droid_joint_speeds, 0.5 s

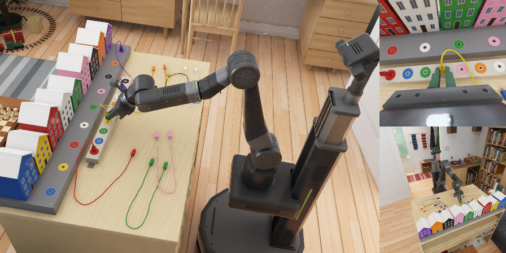R joints -11 29 78 -12 34 18, 703 31 932, 64 0 -77, 1 -100 0, 12. Torso joints 263. Base. Camera 299 1066 1962, 6 -71 -70, -99 -15 7

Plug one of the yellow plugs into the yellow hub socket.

[0.00, 0.01, 0.02, -0.01, -0.04, 0.01, 1.00, 0.000, 0.000, 0.000, 0.000]
